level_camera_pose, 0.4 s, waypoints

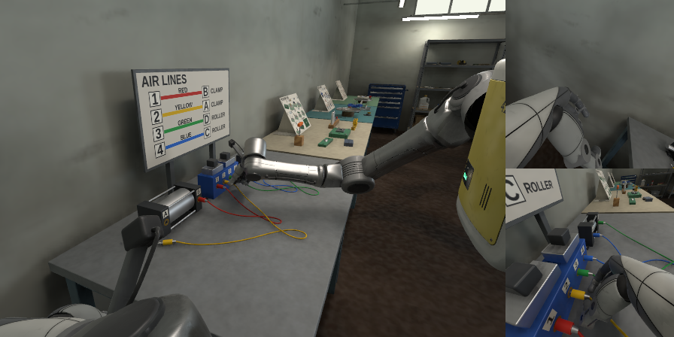R -74 450 1038, -59 80 10, 43 21 88, 7, tips 17 34 122, 19 66 123, 7 47 76, -11 45 68. L -199 268 231, -20 61 76, 97 0 26, 38, tips 13 -13 127, 17 -88 129, 6 -47 80, -11 -43 72. Base. Camera 490, 0 35 94, 100 -1 0
R482613509441580510543521588007t500500500i500500500m500500500r500500500 L450567308480561576597500526038t500500500i500500500m500500500r500500500 B500500500

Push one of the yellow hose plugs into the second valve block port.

R481613510441580510543521588001t501506501i501492500m500500504r500499503
